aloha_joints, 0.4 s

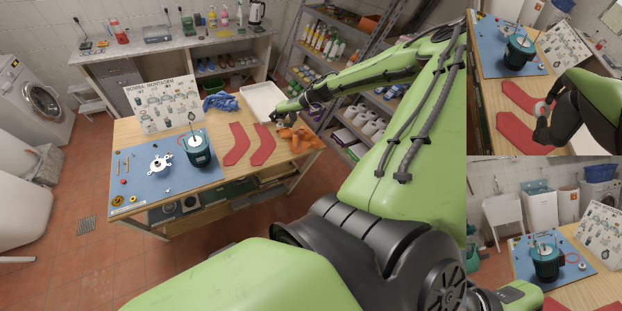R joints -47 119 87 28 89, 489 -428 305, 0 0 -100, 78 62 0, 14, tips 18 27 107, 18 66 108, 7 45 62, -10 43 56. Torso joints 876. Base. Head -25 55. Camera 113 -31 800, 52 -24 -82, -42 -91 0
[-0.813, 2.075, 1.524, 0.491, 1.553, 0.14, 0.018, 0.027, 0.107, 0.018, 0.066, 0.108, 0.007, 0.045, 0.062, -0.010, 0.043, 0.056, 0.876, 0.000, 0.000, 0.000, -0.429, 0.964]

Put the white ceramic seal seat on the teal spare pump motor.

[-0.812, 2.078, 1.526, 0.491, 1.556, 0.00, 0.018, 0.034, 0.104, 0.019, 0.059, 0.106, 0.007, 0.045, 0.062, -0.010, 0.043, 0.055, 0.876, 0.000, 0.000, 0.215, -0.426, 0.965]
